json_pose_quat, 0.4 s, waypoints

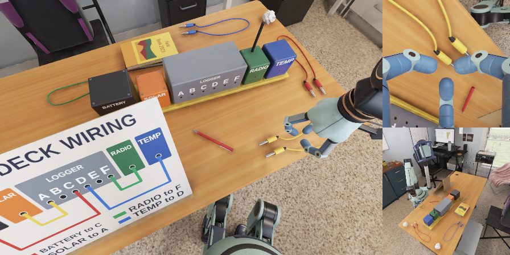R 322 9 85, 0 10 -100, -83 56 6, 22, tips 0 -20 133, 16 9 133, -16 9 133. Base. Head 17 66. Camera 79 228 524, 38 12 -92, 30 -96 0
{"arm": {"position": [0.322, 0.009, 0.085], "rotation": [0.021, -0.466, 0.883, 0.043], "gripper": 0.022, "thumb": [0.000, -0.020, 0.133], "index": [0.016, 0.009, 0.133], "middle": [-0.016, 0.009, 0.133]}, "base": [0.000, 0.000, 0.000], "head": [0.300, 1.157]}

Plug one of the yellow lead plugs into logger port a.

{"arm": {"position": [0.321, 0.005, 0.025], "rotation": [0.021, -0.462, 0.886, 0.038], "gripper": 0.017, "thumb": [0.000, -0.018, 0.133], "index": [0.016, 0.009, 0.132], "middle": [-0.016, 0.009, 0.132]}}
